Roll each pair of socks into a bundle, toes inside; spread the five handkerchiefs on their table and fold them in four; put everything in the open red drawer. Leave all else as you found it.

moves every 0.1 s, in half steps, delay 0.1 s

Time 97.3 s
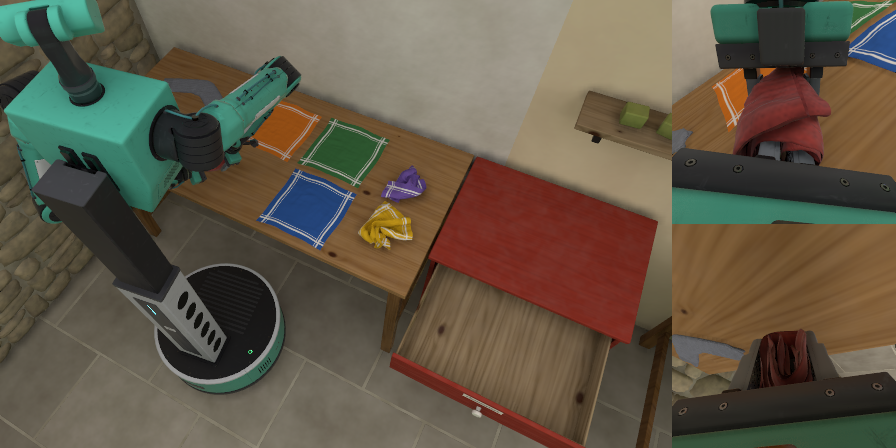C559 R374880550449586508546536419043e451756529 L376875545575535557535552422008e266819462

hold
R503502485499498498506
hold
hold
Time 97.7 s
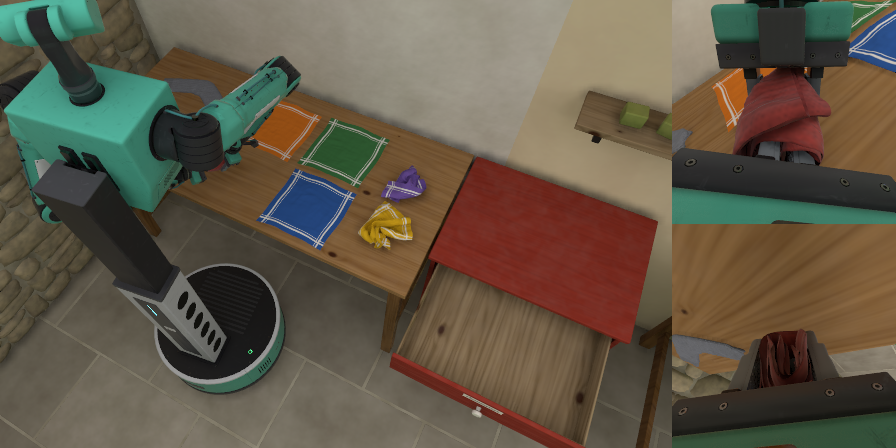C559 R374880550449585509546536419044e451755529 L375875545575535557535552422008e266819462

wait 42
L495494507
L492494506
L491494505
L487492502
L483488497
L479488495
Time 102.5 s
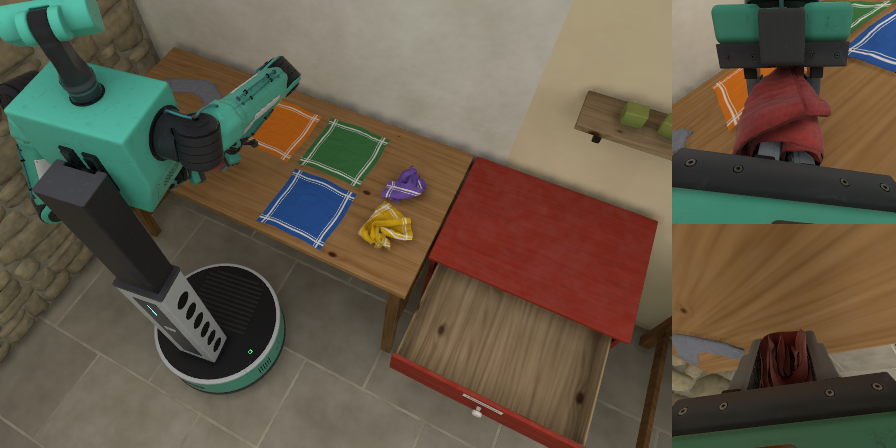C559 R374879549449585508546536419044e451755529 L375875544575535557535552422008e266819461

R507504487499500498506 L477486494
R502500490499500498506 L477488489
R500498496502500499506 L482492487
R498498496502500499506 L491494491
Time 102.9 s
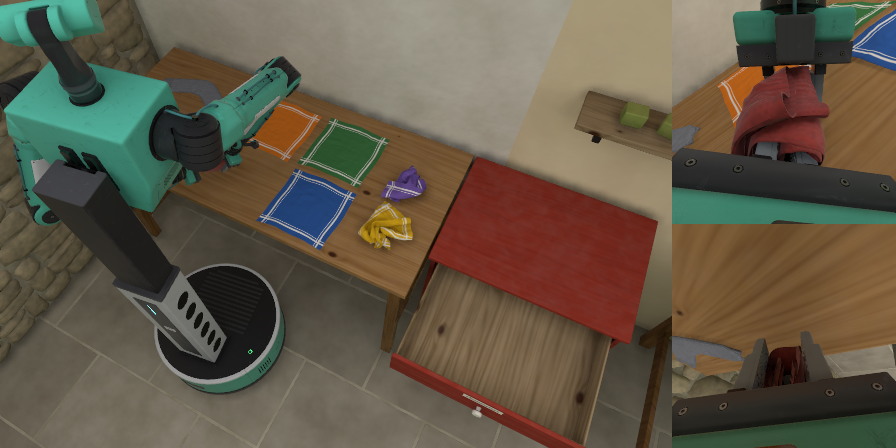C559 R375880548450586507547535419036e451756529 L371872543574535558535553423012e262817458

R498498496500500500506
R498498496500500500506
R498498496500500500506
R498498496500500500506
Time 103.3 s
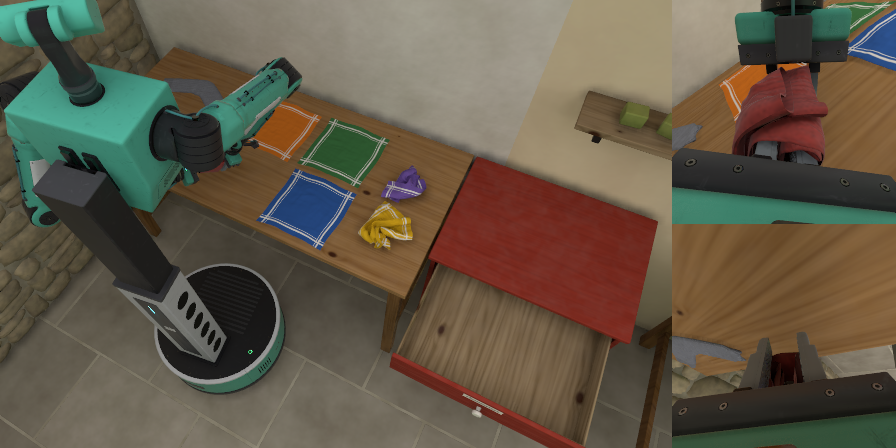C559 R375880548450586508547535419028e452756529 L369872542574534558536553423012e262817457

R500496496500500500506
R500496496502500499506
R498498496502500499506
R500500496500500500506
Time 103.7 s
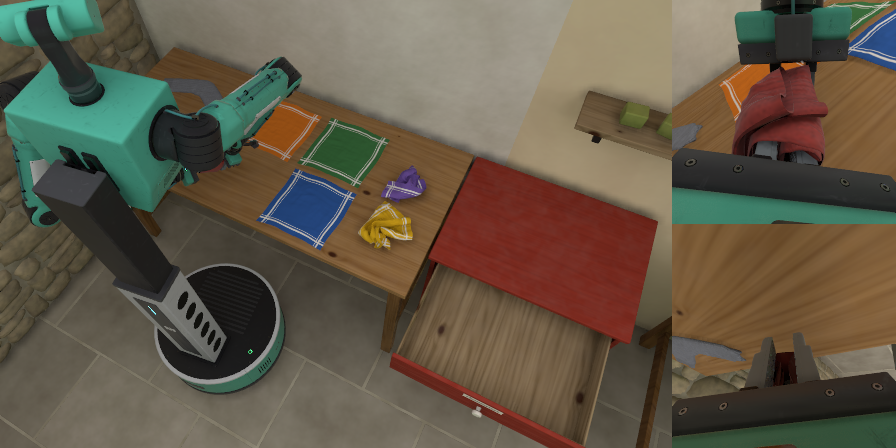C559 R375880549450586508547535419020e452756528 L369872542574534558536553423012e262817457

R500498496500500500506
R498496496500500500506
R498498496500500500506
R498498496500500500506
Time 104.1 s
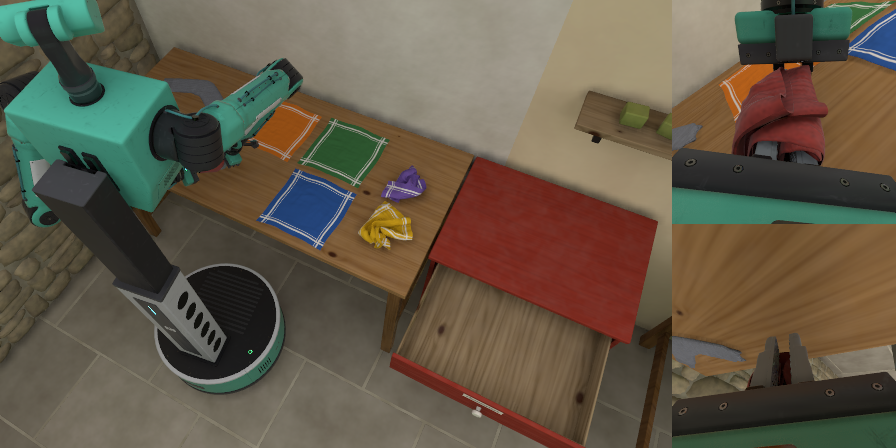C559 R375880548450586508547535419012e452757528 L369872542574534558536553423012e262817457

R500498496500500500506 L501500497
R500498496500500500506
R498498496500500500506
R498498496500500500506
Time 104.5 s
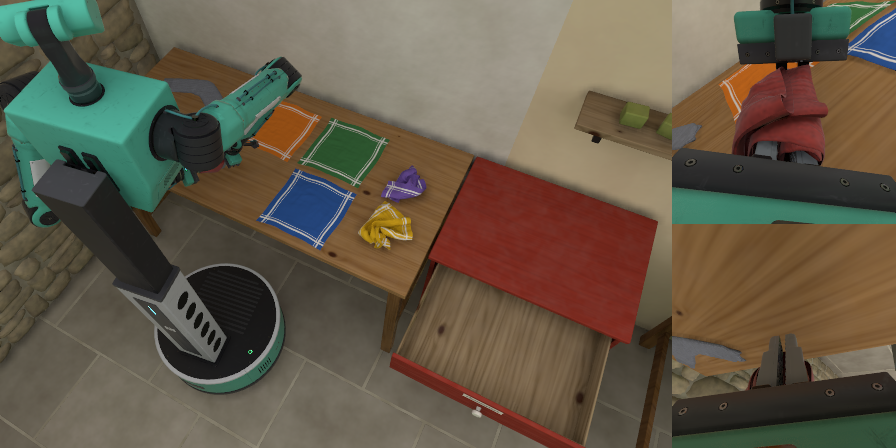C559 R375880548450586508547535419005e451756529 L370872542574534558536553423012e262817457

R498498496500500500506
hold
hold
L499498498500500500497
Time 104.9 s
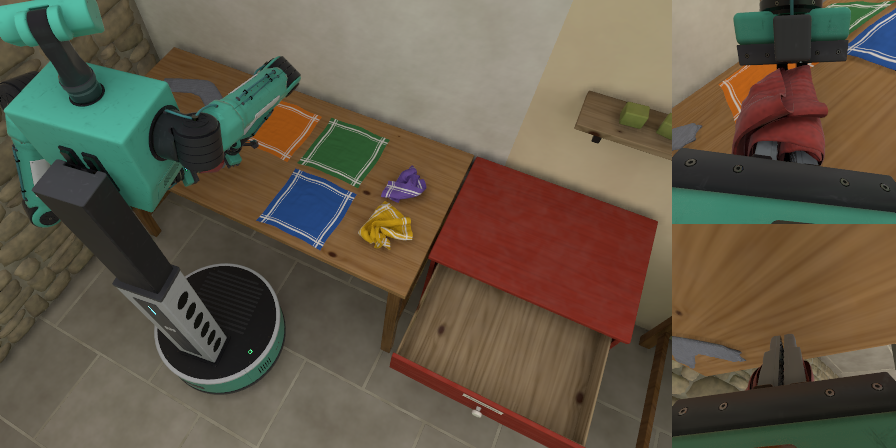C559 R374880548450586507547534419002e451756529 L369872542574534558536553423012e262817457

R500496496
hold
hold
hold
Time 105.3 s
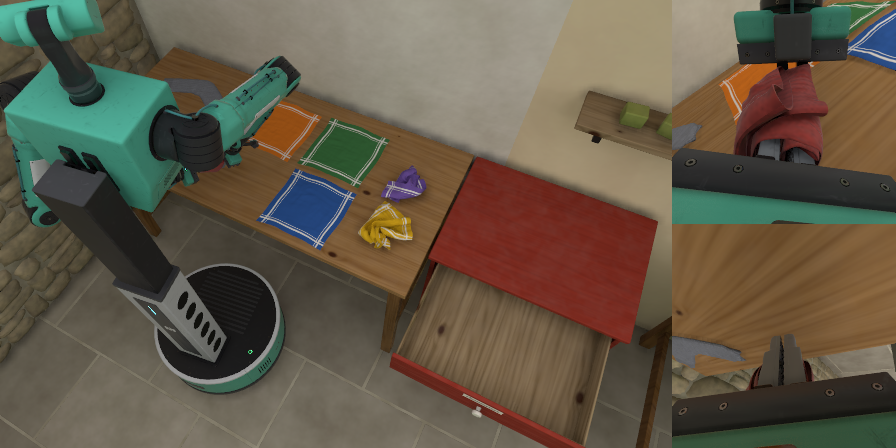C559 R375880548450586507547534419002e451755529 L369872542574534558536553423008e262817457

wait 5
L498498496
L495496494
L492496493
L492496493
L494496492
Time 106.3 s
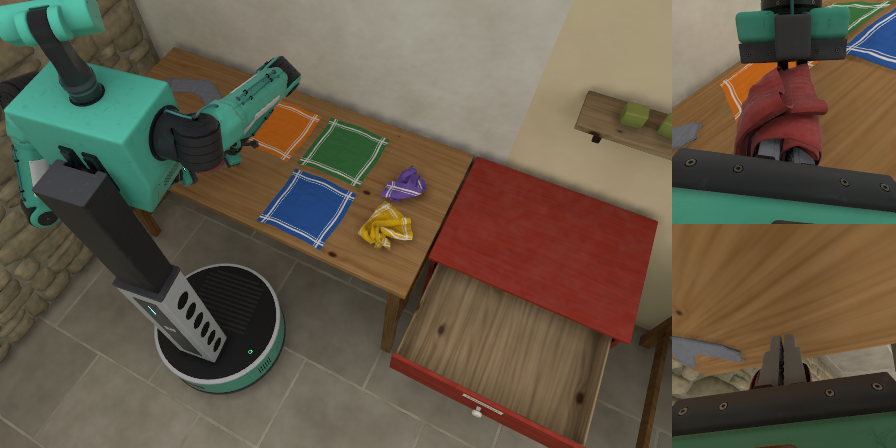C559 R375880548450586507547534419002e451755529 L368872541574534558536553423008e261816456

hold
hold
hold
R500498496503500501518
hold
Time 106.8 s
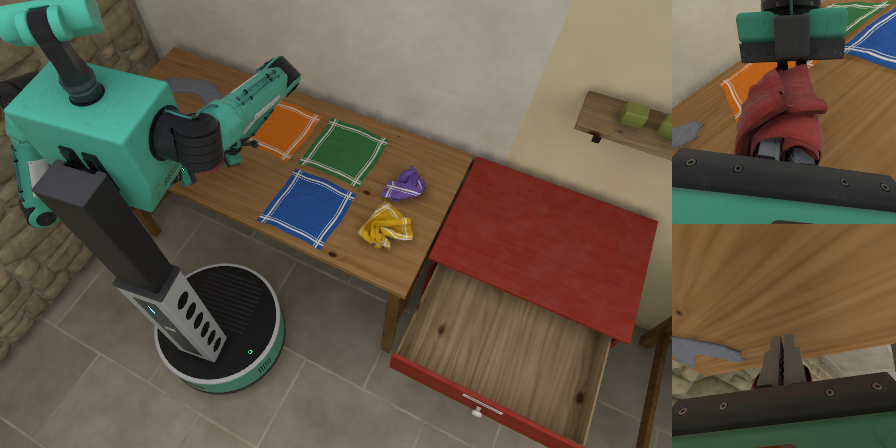C559 R375880548450586507547534419002e451755529 L368871540574534558536553423008e260816455

hold
hold
R497498495500500500520 L499498498
hold
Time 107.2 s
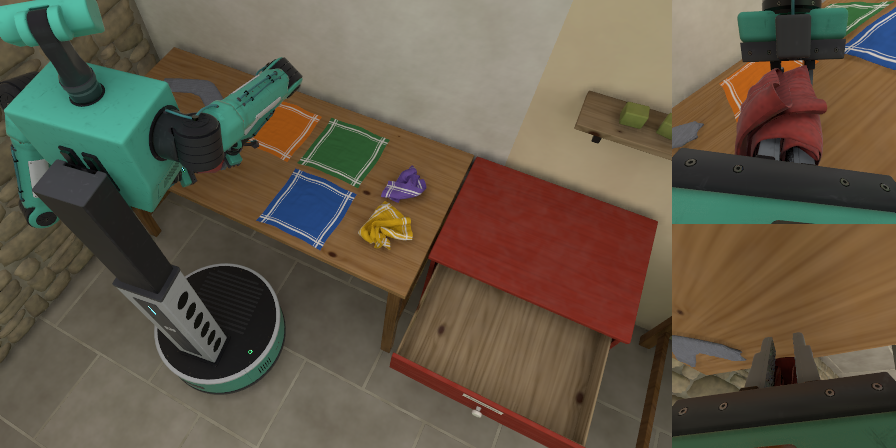C559 R375880548449586508547535419020e452756529 L368871540574534558536553423008e260816455

hold
hold
R501494497500500500510
R504484500e517496494
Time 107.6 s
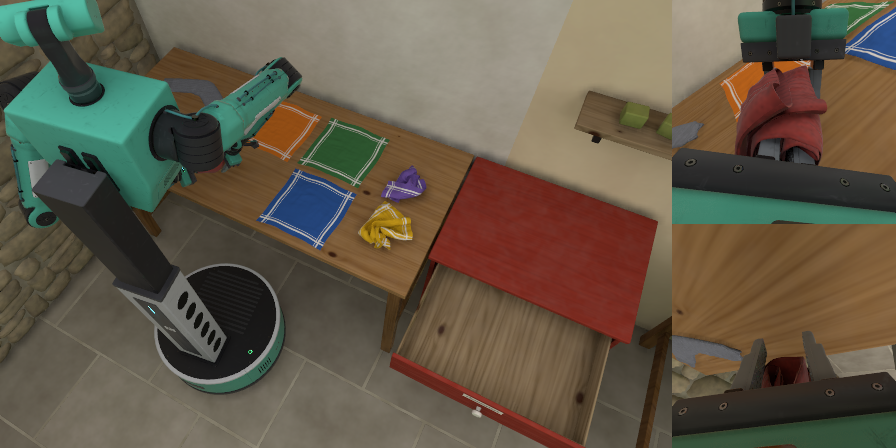C559 R375880548449586508547535419049e452756529 L368871540574534558536553423008e260816455

R509470504500500500509e538496483
R518454509e554492474
R522442513500500500511e564490467
R524436512e568492461
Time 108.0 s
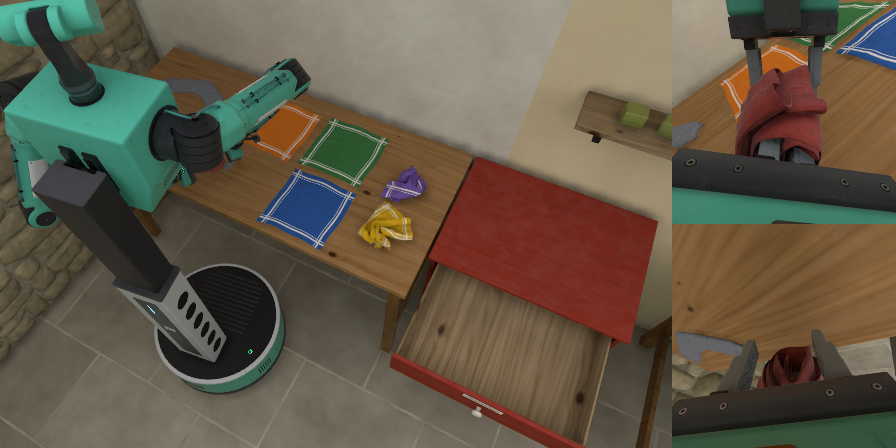C559 R377874550450586508547535419059e459754526 L368871540574534558536553423008e260816455

R522440511500500500510e560496460 L501498497504502503500
R517450507e549500464 L499498498514506511500
R514464502502496499500e535504471 L499498498525510519500
R510478497504486498500 L499498498528512519500
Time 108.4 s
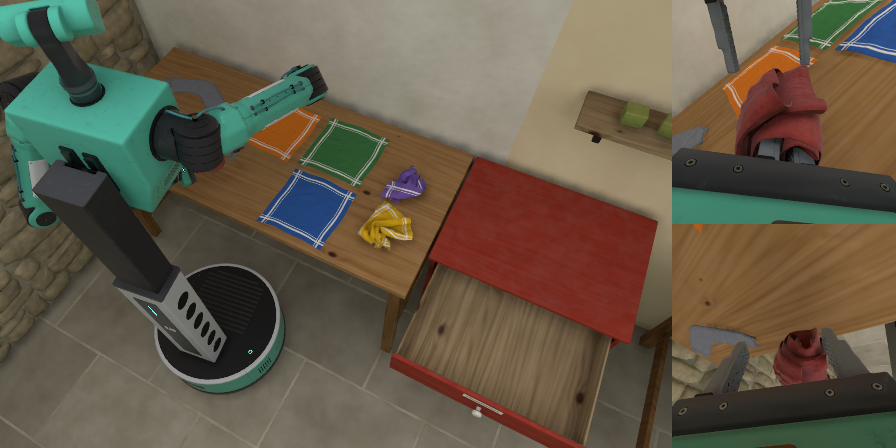C559 R382861553450586507548535419080e471753518 L368871540574534558530561426008e260816456

R506484495506480499503 L500498500528512519500
R505488493506478499500 L501500502529510521500
R505488493507476496500 L500500500529510521500
R507488492507476496500 L500498500528512519500
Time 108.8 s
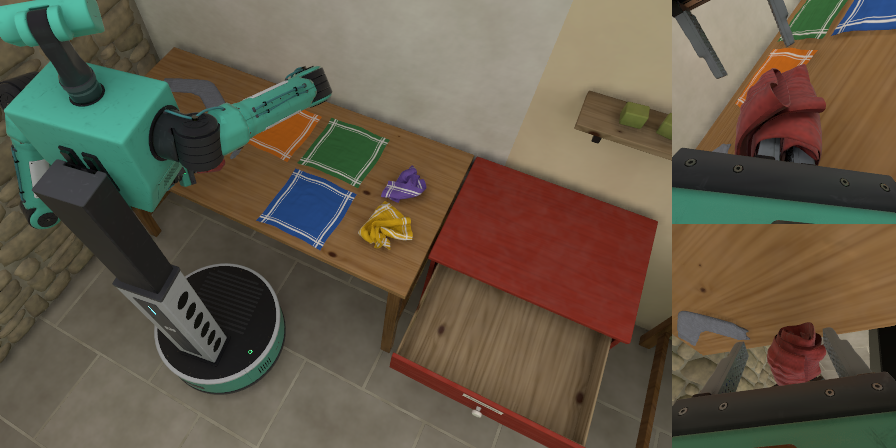C559 R384858552450587504560537429083e475752515 L368871541574533559513579439008e261816455

R505488493505476497504 L500498500528512519500
R505490493505476497500 L500498500526510520500
R505490493507476496500 L500500500526510520500
R507490492507476496500 L501498502529512521500
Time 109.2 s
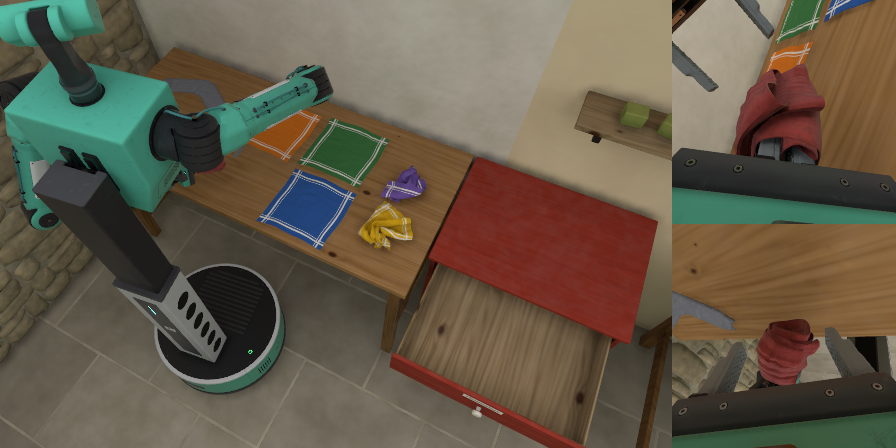C559 R386856551452588499572539443087e476751515 L368871541574533559495590457008e262816454

R508490494505476497503 L501498502529512521500
R506490495505476497500 L502498499528510519500
R506490495505476497500 L502498499528510519500
R505490493507476496500 L500498500528512519500
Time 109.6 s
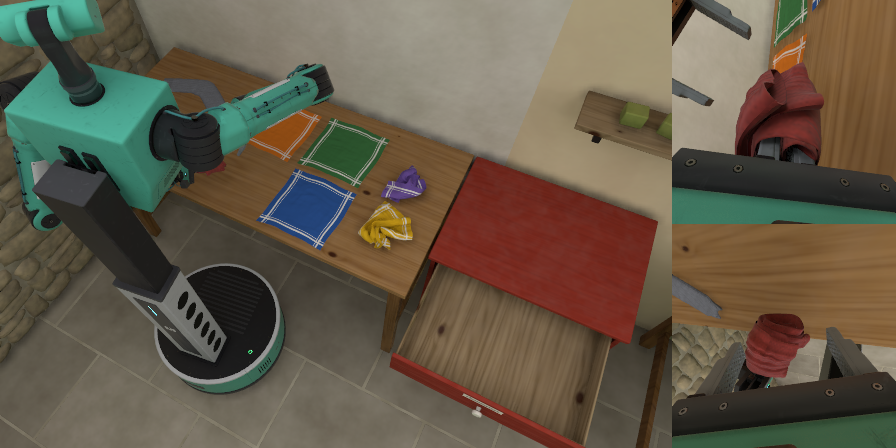C559 R387854550455589495581539457090e476750515 L369871542574532559479595475008e264816453

R507492492507476496504 L501498502528512519500
R505494493505476497500 L501500502526510520500
R505492493506478499500e496490506 L500500500526510520500
R505492493505478497500e496490506 L500498500529510521500
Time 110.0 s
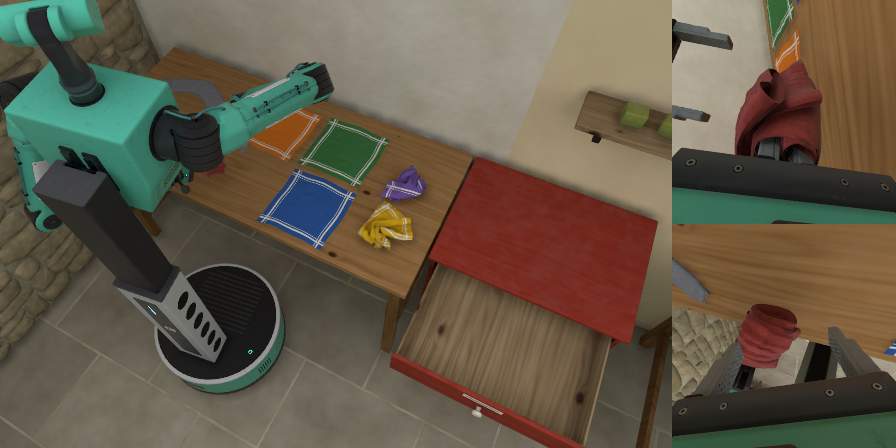C559 R389852549458590490589539477094e476749515 L369871542575531559462592500008e265817453

R505494493507476496503e499494503 L502500499531510520500
R504494494507476496500e497496504 L502500499529510521500e516502492
R505494493505476497500 L502500499529510521500
R504494494505476497500 L501502502529510521500
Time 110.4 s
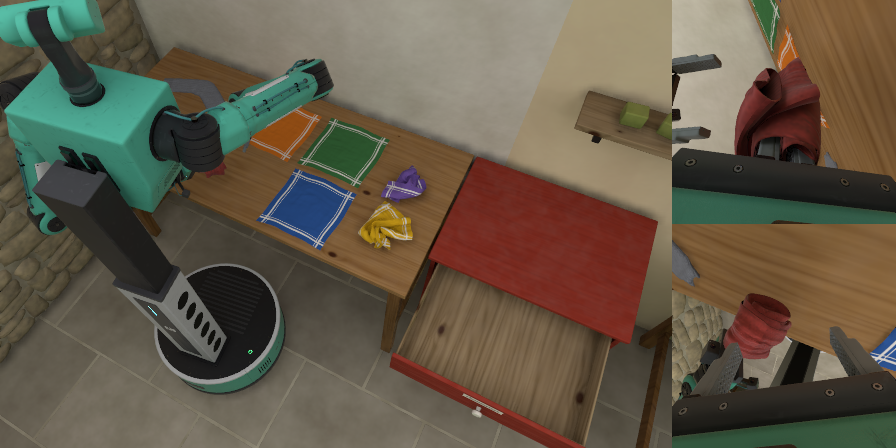C559 R390851548462592488593537495097e476747516 L369871543575530559448582524008e268817450

R504494494505476497504 L500504500529510521500
R504494494505476497500 L502502499531510520500
R504496494507476496500 L502504499531510520500
R504496494507476496500 L502504499529510521500
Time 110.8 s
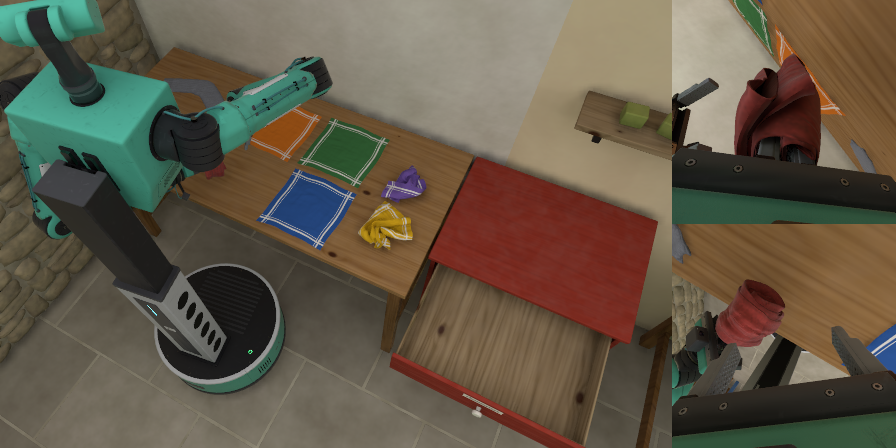C559 R391850547466593485593536511101e475746517 L370872543575529559440568543008e275817446

R504496495506476499503 L503504501529510521500
R503496496505476497500e493490508 L503504501529510521500
R504496494507478496500 L502504499529510521500
R502496495507478496500 L502504499529510521500
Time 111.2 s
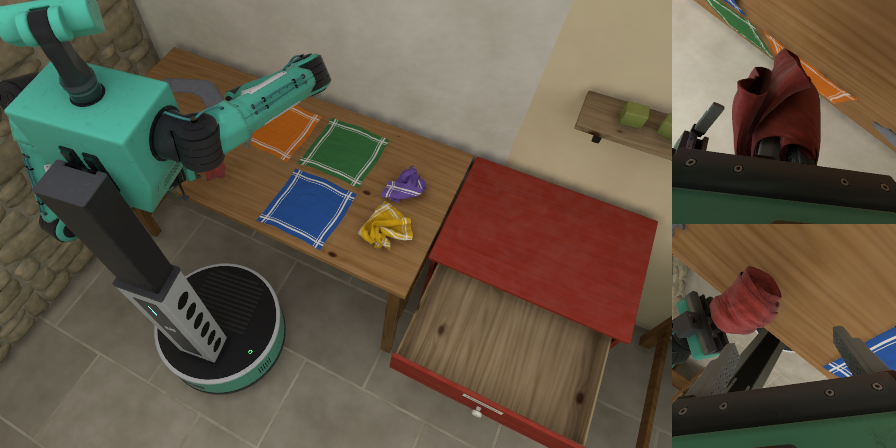C559 R392850546471594484589533530104e474744519 L371873543575528559435546561008e281817443

R501498493505476497504 L502506499529510521500
R501498493505476497500 L504506498531510520500
R501498493507476496500 L504506500531510520500
R500498496507476496500 L504506500528510519500
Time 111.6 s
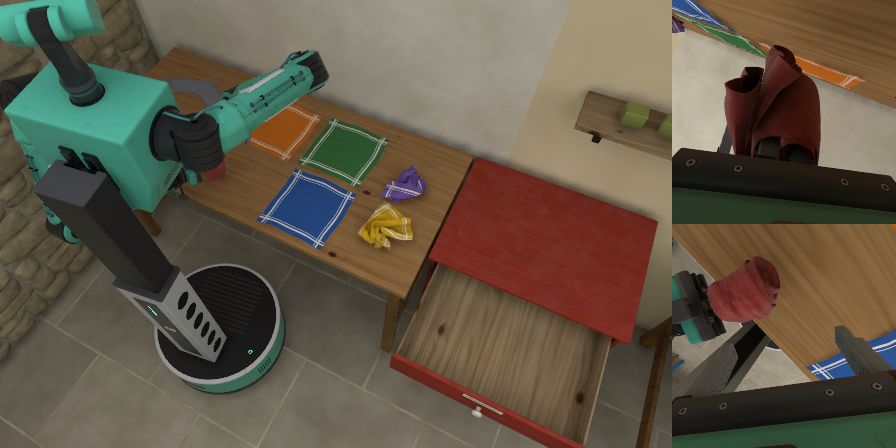C559 R393850545476596484583529547108e473742520 L372875543576527559436521574008e287816441

R498500496505480497500 L502504499524508517500
L499502498513504509500
R499498498
R499498498500498500500
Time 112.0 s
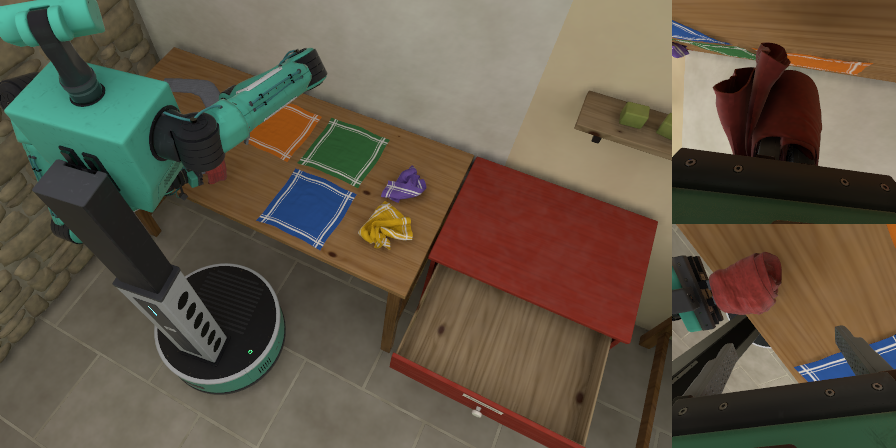C559 R393850545480597484577526559108e471742521 L372876543577526559439500579008e291816440

R499498498
hold
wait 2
L499498498
Le487504509
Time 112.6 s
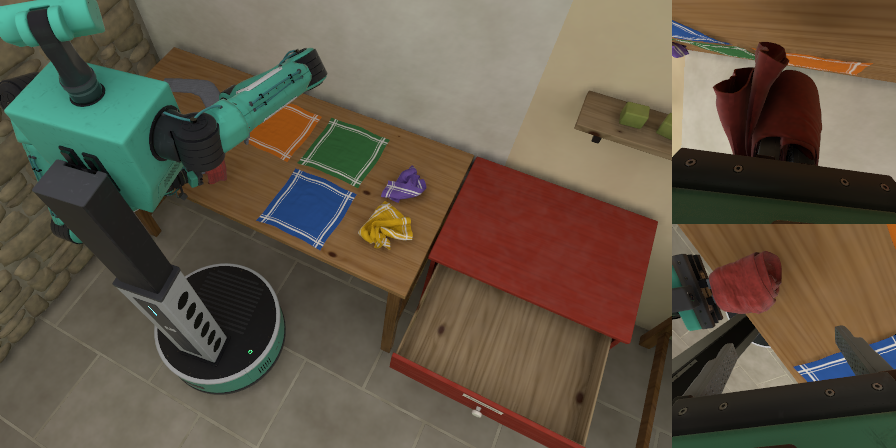C559 R393850545480597484576526560108e471741521 L372876543577526559439501579008e291816440

L499498498e469506518
Le459508525
L499498498e457508526
L499500498e464508525
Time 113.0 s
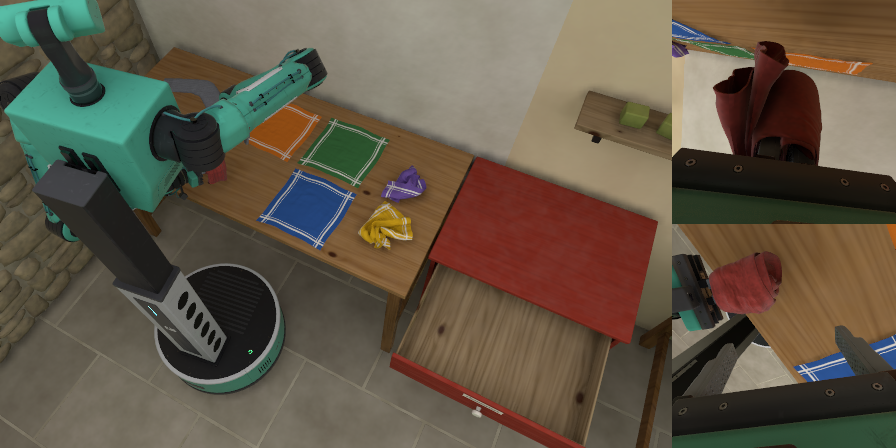C559 R393850545480597484576526560108e471741521 L372876544576526559439500579008e285817443

R497506495 L504510498e490506516
R496516493 L507522496
R497522490 L510526497
R497522490e491508505 L512524496
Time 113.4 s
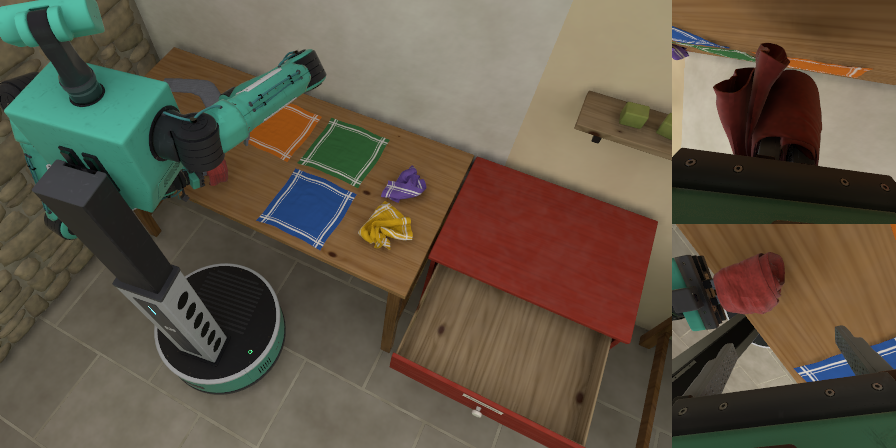C559 R392851544480597484576526560108e471743521 L373878543577526559439500579008e283818446

R495522489e491508505 L511522495
R494520492e494516501 L510520493
R495520491e496520497 L512516492
R495520491e494514501 L514514493
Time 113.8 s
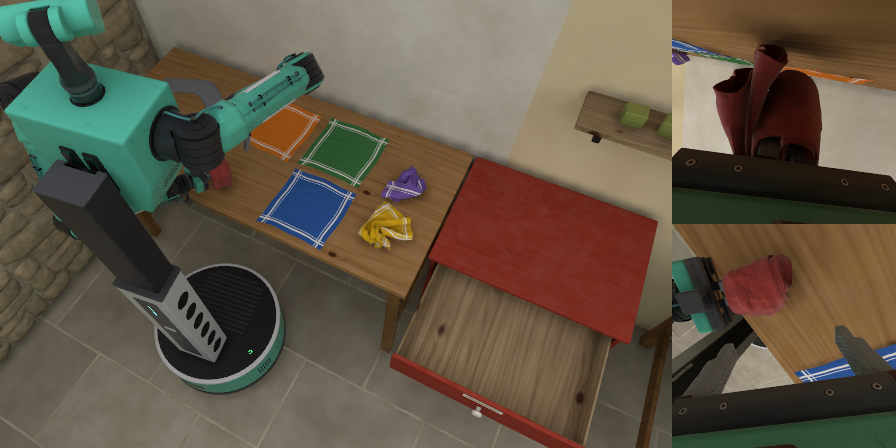C559 R392857543480597484576526560108e469746522 L376884542577526559439500579008e289819446

R495520491 L516514492
R495520491 L516512492
R495520491 L518510491
R495522491 L520510490
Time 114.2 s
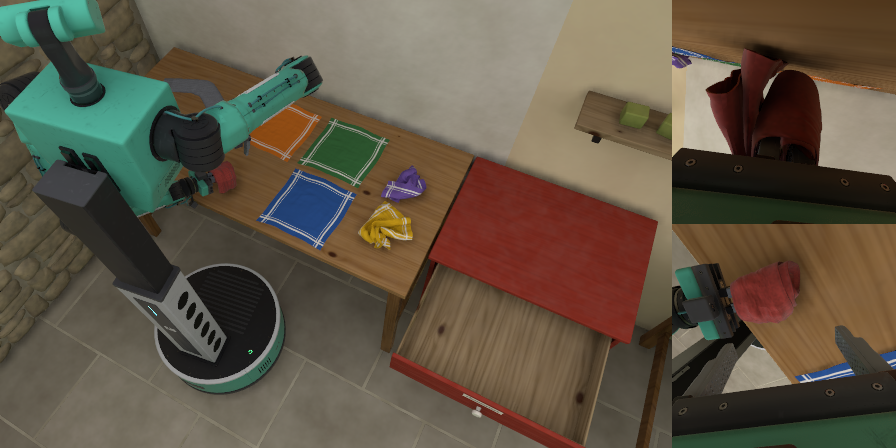C559 R391862541480597484576526560108e467749522 L380887541577526559439500579008e294819446

R495522491 L520510487
R495520491 L520508487e513500504
R495520491 L522504486e506502508
R494520492 L522502486e504502507
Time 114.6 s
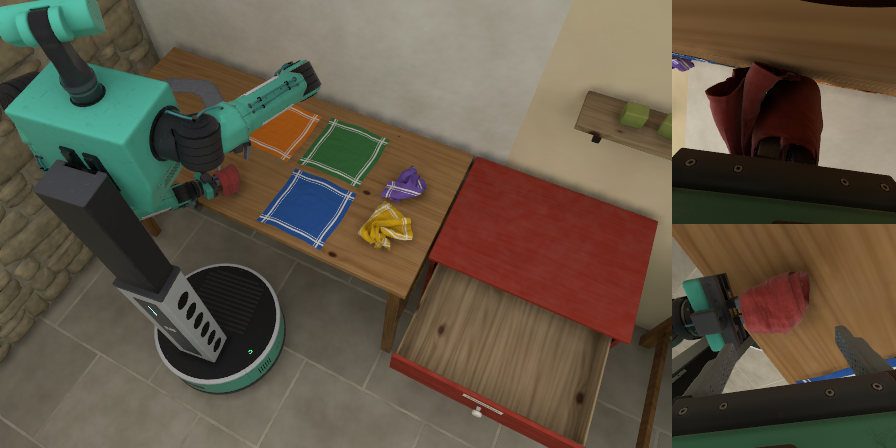C559 R390867539480597484576526560108e466752522 L385889538577526559439501579008e299819446

R495512496 L514500493e503502505
Le500502504
L501498497
R498498496
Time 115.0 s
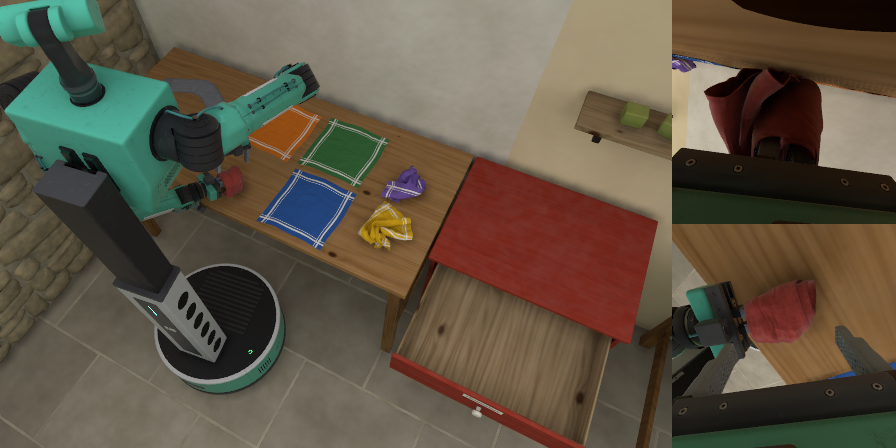C559 R390869539480597484576526560108e465755522 L387890537577526559439500579008e300819447

hold
hold
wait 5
R496508497
R494518496
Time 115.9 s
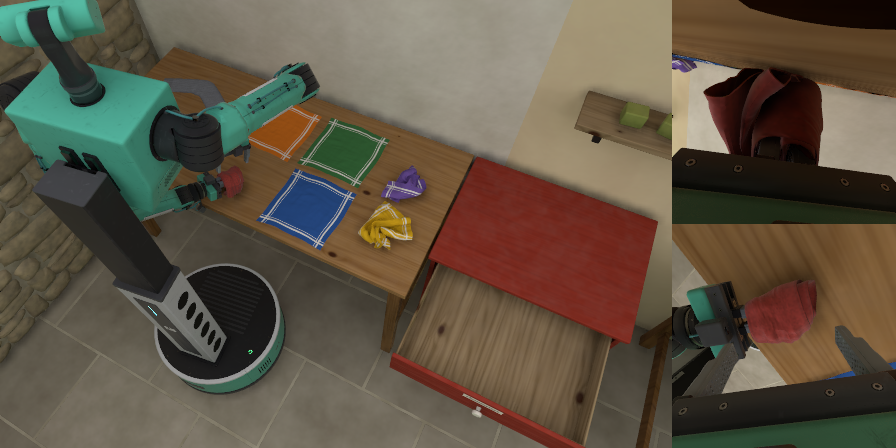C559 R390869539480597484576526560108e465755522 L388890537577526559439500579008e300819447

R494522496
R494522496
R494522496
R493522495e497526490
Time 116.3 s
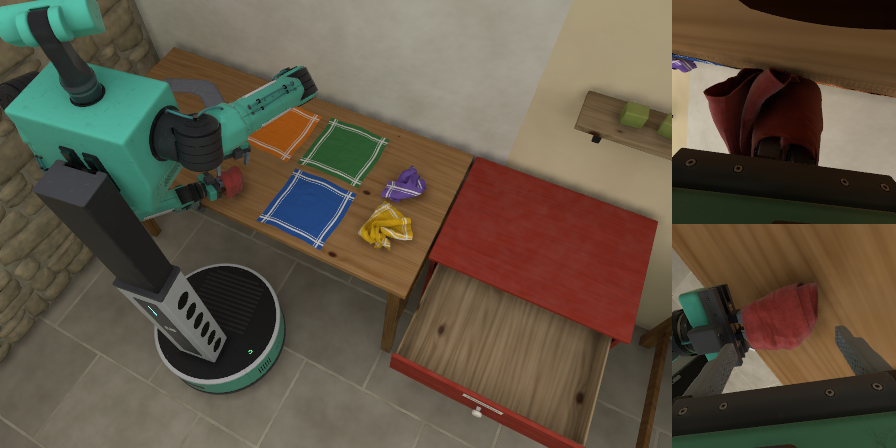C559 R389874538480597484576526560108e463758522 L388890537577526559439500579008e300819447

R494520496e499534485
R494520496e499532485
R494522496
R494520496
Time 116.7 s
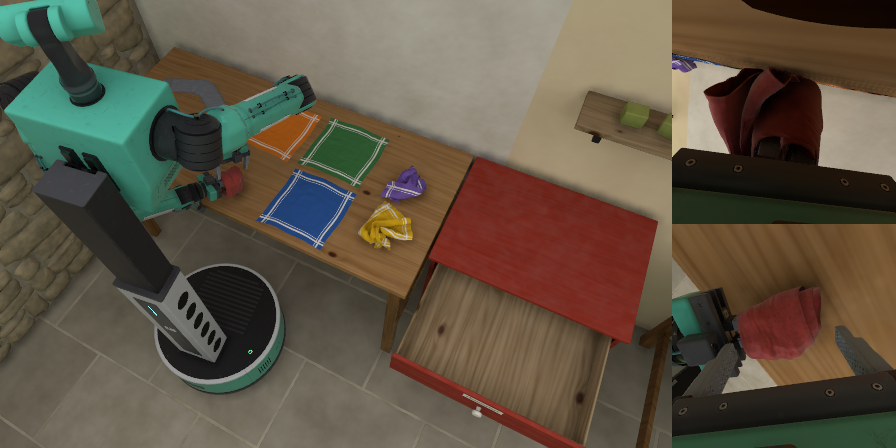C559 R388879538480597484576526560108e462764519 L388890537577526559439500579008e300819447

R495510498
hold
hold
hold
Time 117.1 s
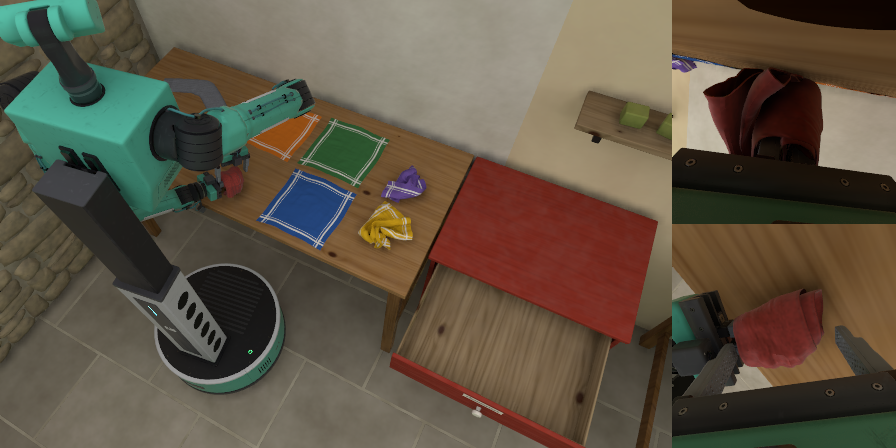C559 R387882537480597484576526560108e461767519 L388890537577526559439500579008e300819447

hold
hold
R498500501
hold
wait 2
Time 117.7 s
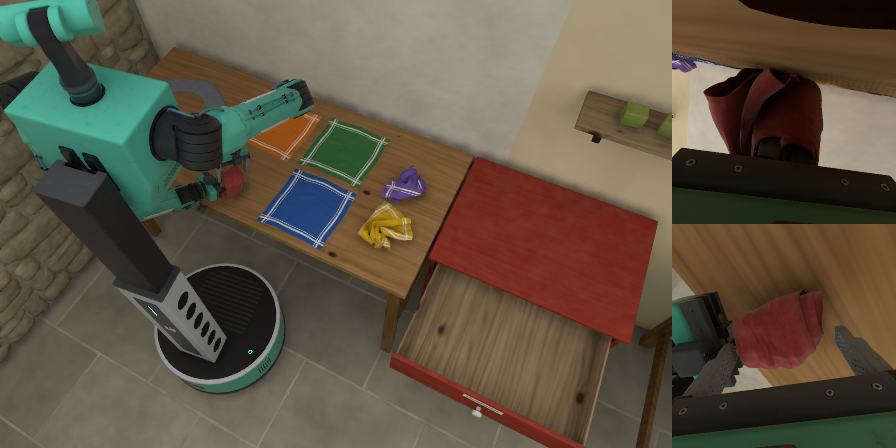C559 R387882538480597484576526560108e461767519 L388890537577526559439500579008e300819447

L494498496
L489496492
L488494490
L488494490
L488496490
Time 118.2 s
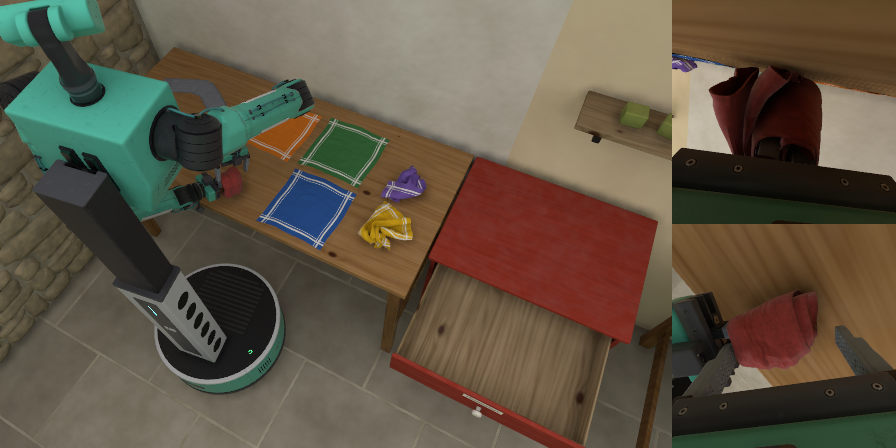C559 R387882538480597484576526560108e461767519 L386889536577526559439500579008e298818446

L490496489
L488496490
L489494492
L489494492
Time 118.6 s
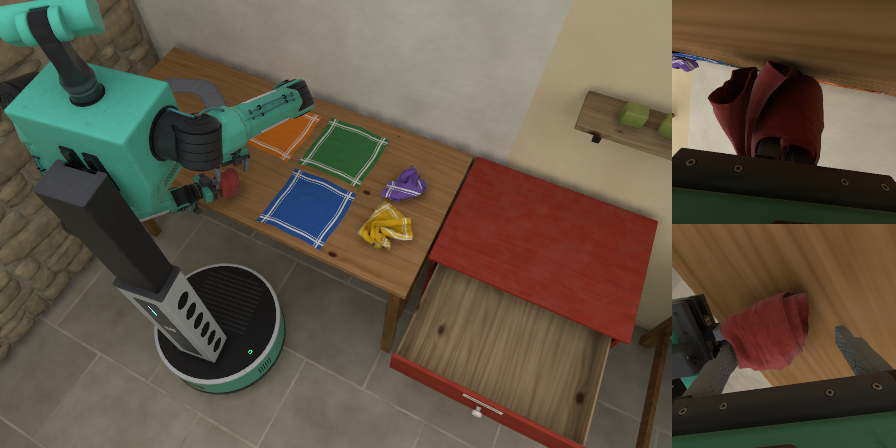C559 R387882538480597484576526560108e461767519 L384888534577526559439501579008e297818444

L488496490
L487496488
L488494490
hold
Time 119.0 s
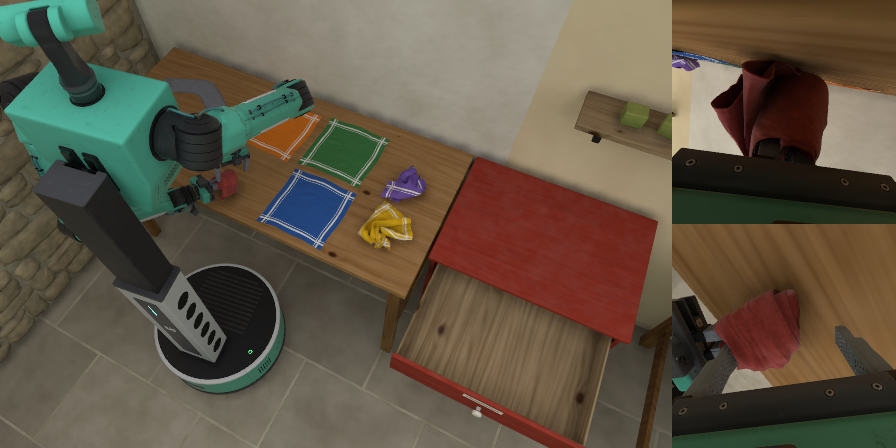C559 R387882538480597484576526560108e461767519 L382888532577526559439501579008e295817442

hold
hold
hold
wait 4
R503484501
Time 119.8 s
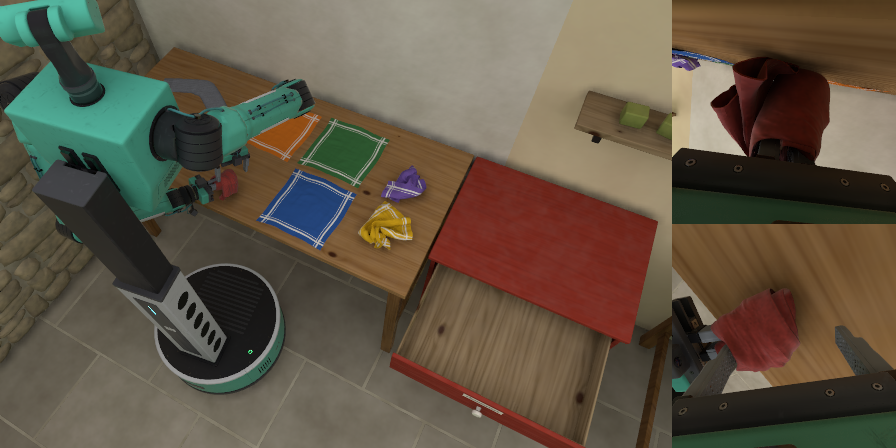C559 R387882538480597484576526560108e461767519 L381887532577526559439500579008e294817441

R506470504500500500495
R507468505
R505472504500500500495
R503480501
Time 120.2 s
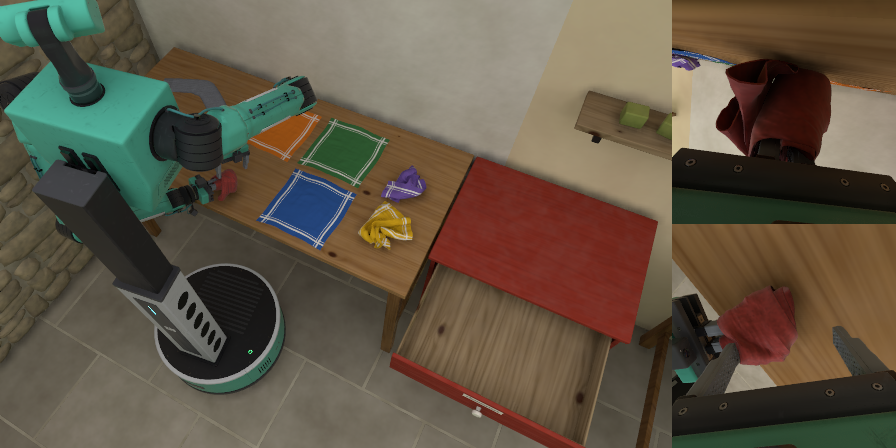C559 R388877539480597484576526560103e463764519 L381887532577526559439501579008e294817441

R500486500502500499480
R499494498503500496500 L499500498499500503500
R498502496504500494479 L499502498496500506500
R495506496505500493500 L500504500495500507500
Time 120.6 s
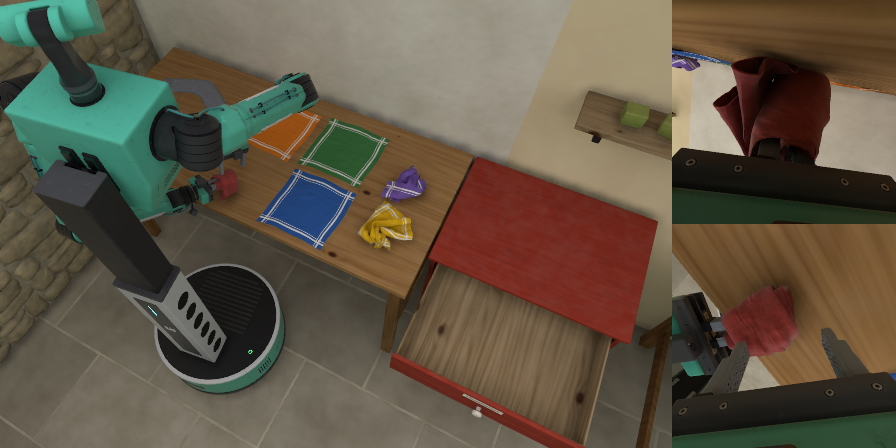C559 R388874539480597485576525560080e464761520 L381887532577526559439500579008e294817441

R494508492505500493480 L501508502494500505500
R493510490505500493500 L504510503494500505500
R493512490507500492480 L504510503496500506500
R494512492507500492500 L505510502496500506500
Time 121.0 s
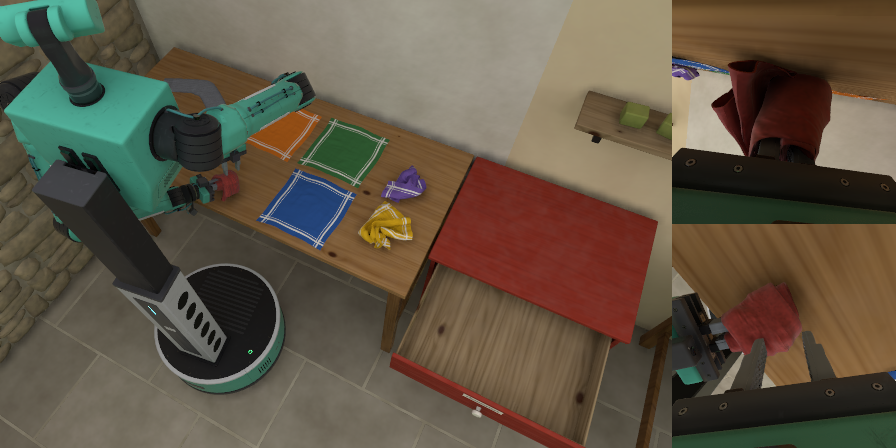C559 R387877538486598489578518561040e461762521 L381889533575533557439501579008e291818443

R494510492505500493480 L505512502495500507500
R495506494505500493500 L506514504495500507500
R498504496506500495500e496512497 L505512504494500505500
R499502498e502510495 L504506503
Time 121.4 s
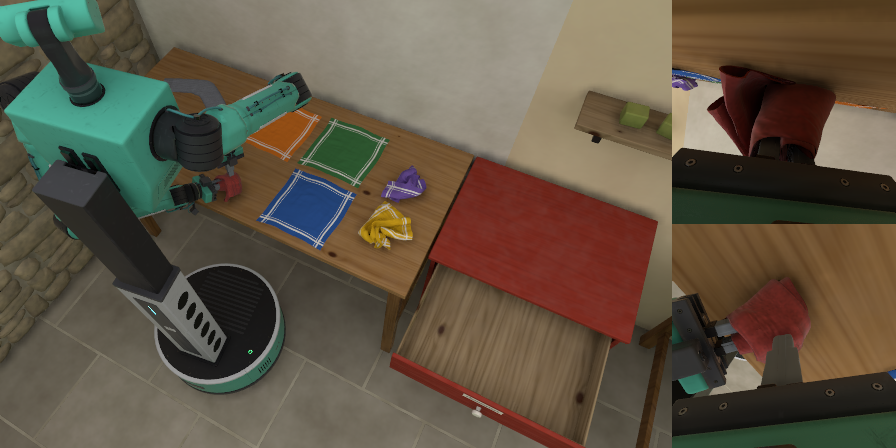C559 R386879537492599493578511561000e458763522 L383892533573539556439500579008e289819447

Re501504497 L500502500
R499500498e502510495
R500504496e503516489
R499508498499500498500e500516491
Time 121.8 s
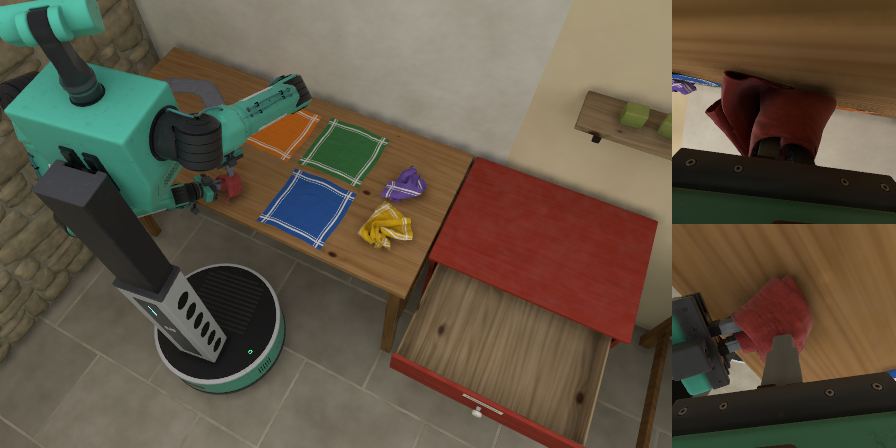C559 R386880537493600495579509561000e459765521 L383893534572541556439501579008e288820449

R500512500e495512496
R498518496
R499520498
R499524498
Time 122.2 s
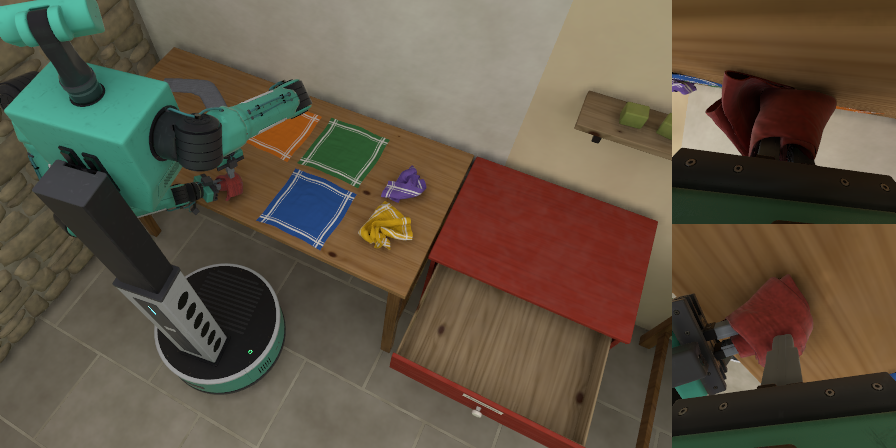C559 R386883536493600494579509561000e458768520 L383893534573541556439501579008e288820449

R499528498
R499534498
R501536497
R503530496502500499500
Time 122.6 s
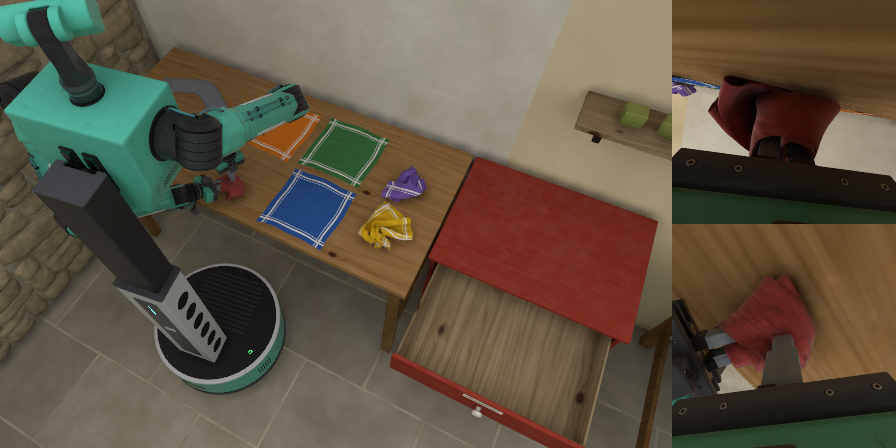C559 R386888537493600494578509561000e456772519 L383895534572542556439500579008e288820449

L504482500503500496500
hold
hold
hold
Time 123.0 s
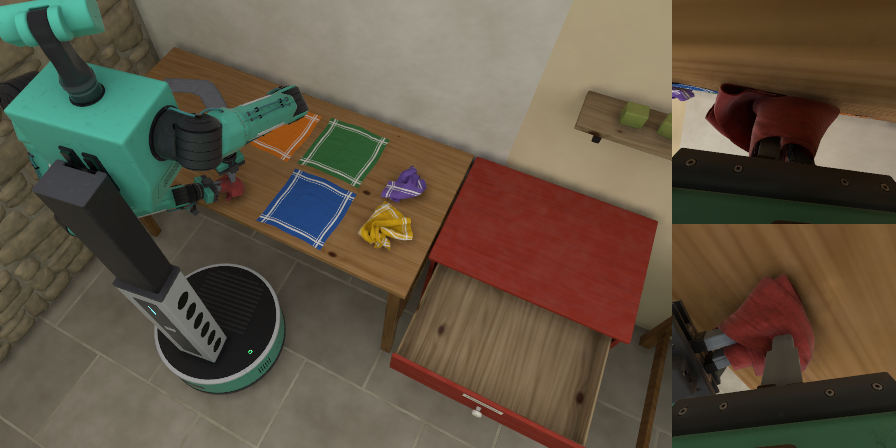C559 R386889537492600494578509561000e456773519 L382896534571543556438500579008e288820450

hold
hold
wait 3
R502502495 L504480500
R502486495 L504482500
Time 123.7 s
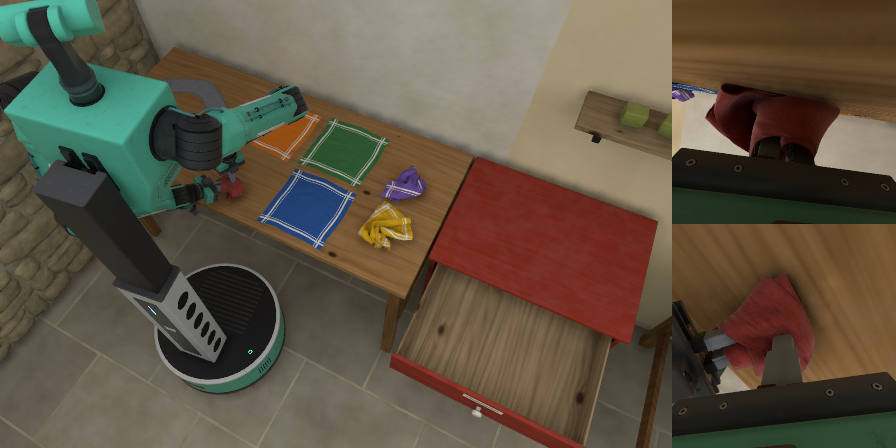C559 R386889537492600494578510562000e456773519 L382896534571543556438499579008e288820450

R500484496 L502488499
R500486496 L499496498
R503490501 L499502498
R507494505
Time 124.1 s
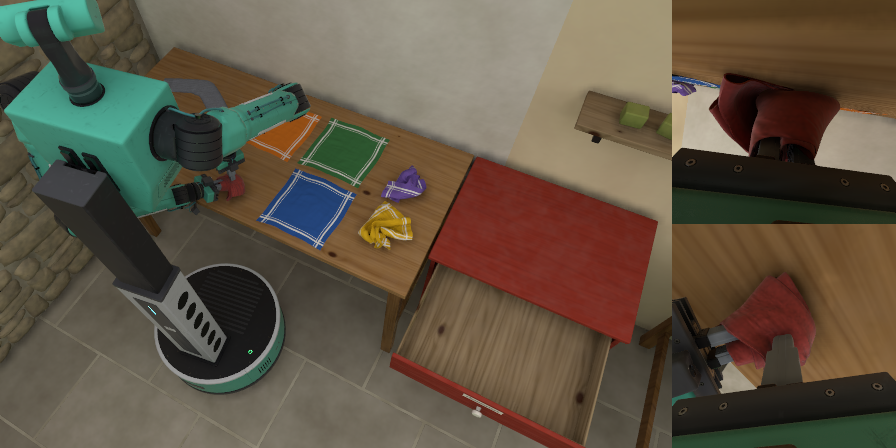C559 R387886537493600495579508561000e457771519 L383894534572541556439500579008e289820449

R512498510 L497504499
R511498508
R506502504 L496502497
R503506501 L496502497
